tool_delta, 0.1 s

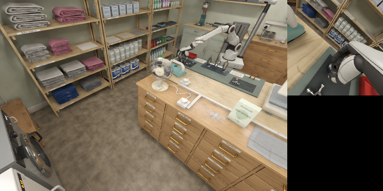R 507 756 1550, 0 100 0, -81 0 59, 45, tips 22 32 177, 33 98 178, 9 98 178, -14 60 79, -31 60 72. Base. Camera 1662, 2 66 75, 100 -2 0

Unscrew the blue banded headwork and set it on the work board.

R500500493500500500514t500493500i500509500m500508500r500499505l500498505 B500500500
